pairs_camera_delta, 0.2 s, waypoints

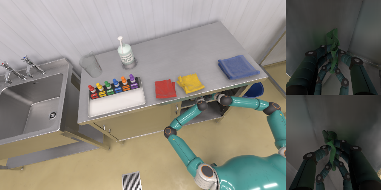R 528 -42 1182, -23 -35 91, 24 88 40, 0, tips 0 -11 147, 12 7 148, -12 6 147. L 457 -27 1184, 16 -44 89, -25 -89 -39, 0, tips 0 9 147, 12 -7 148, -12 -6 147. Base. Camera 1665, -18 -50 -85

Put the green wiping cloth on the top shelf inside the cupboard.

R: position x=+3 y=+11 z=-3 rotation rx=-3.2 ry=+0.8 rz=+0.2 thumb thumb_x=+0 thumb_y=+31 thumb_z=-18 index index_x=+0 index_y=-23 index_z=-12 middle middle_x=+0 middle_y=-22 middle_z=-12 | L: position x=+2 y=+11 z=-2 rotation rx=-3.1 ry=+0.5 rz=+0.3 thumb thumb_x=+0 thumb_y=-31 thumb_z=-18 index index_x=+0 index_y=+23 index_z=-13 middle middle_x=+0 middle_y=+22 middle_z=-13 | base forward=+0 left=+0 turn_left=+0.0
